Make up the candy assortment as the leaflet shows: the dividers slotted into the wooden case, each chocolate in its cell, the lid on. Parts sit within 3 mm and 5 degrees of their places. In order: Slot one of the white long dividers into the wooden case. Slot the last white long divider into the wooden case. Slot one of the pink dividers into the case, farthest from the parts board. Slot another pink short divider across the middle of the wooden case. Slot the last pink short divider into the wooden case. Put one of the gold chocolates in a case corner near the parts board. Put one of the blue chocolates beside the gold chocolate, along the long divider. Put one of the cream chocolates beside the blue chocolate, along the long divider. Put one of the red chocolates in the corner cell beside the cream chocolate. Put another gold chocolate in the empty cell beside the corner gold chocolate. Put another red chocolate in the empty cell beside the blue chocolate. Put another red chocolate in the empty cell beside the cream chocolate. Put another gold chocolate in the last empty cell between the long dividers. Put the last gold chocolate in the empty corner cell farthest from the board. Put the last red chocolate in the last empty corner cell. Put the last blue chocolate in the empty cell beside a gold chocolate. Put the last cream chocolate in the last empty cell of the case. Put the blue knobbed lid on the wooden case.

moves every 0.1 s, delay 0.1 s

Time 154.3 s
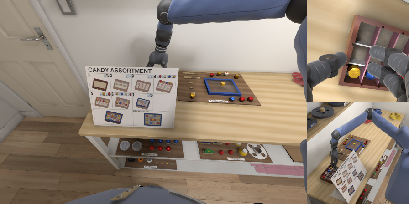C548 R505615407484599499403484483033t500472677i515527678m485527678e610510351

R557499478500509497500e545496474
R556499476500509497500e540484470
R555498475499508497500e538485469
R554497474499508497500e539494469
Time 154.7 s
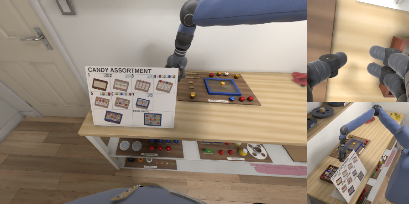C548 R530615398487599501401487496033t500472677i515527678m485527678e630506338

R554500474499508497500e540503469
R546501476499507497500e533504473
R536503480499506497500e526504478
R524507486499505498500
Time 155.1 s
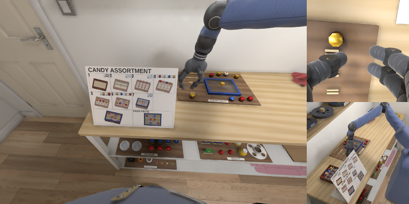C548 R553616387490600502401490508033t500472677i515527678m485527678e647505324

R514510491499503498500
R506509495
R502506498500501499500
hold
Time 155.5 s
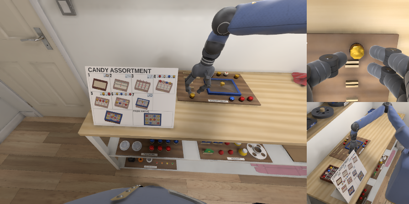C548 R561620383493600501401492513033t500472677i515527678m485527678e652507320

hold
hold
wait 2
R498499500
hold
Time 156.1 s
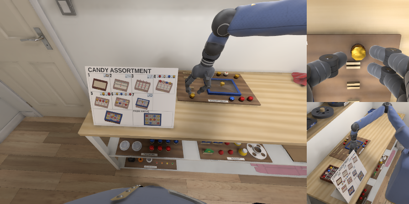C548 R561620383493600501401493514033t500472677i515527678m485527678e652508320

hold
R499498499
hold
R499499499
R499504499
R499510499
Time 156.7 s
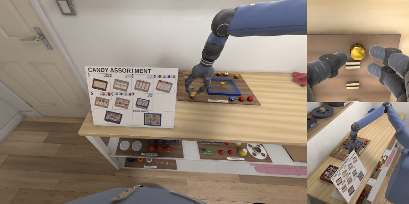C548 R561621383493600501401493514033t500472677i515527678m485527678e652508321

R499513499
R500513499500501500500
R500511499
R499508499e501504501
